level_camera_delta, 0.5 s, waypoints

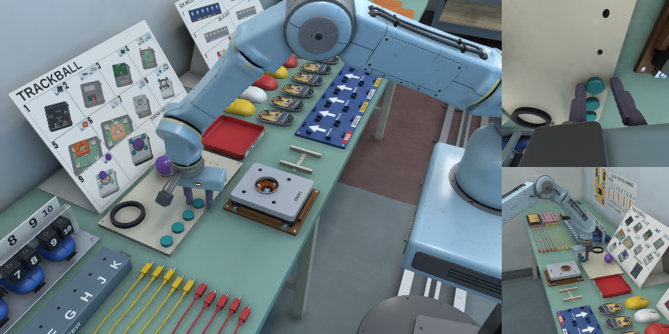R -129 656 663, 1 100 0, 98 -1 -19, 34. Camera 680, 0 65 76, 100 0 0

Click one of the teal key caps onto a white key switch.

R500500500500500500485
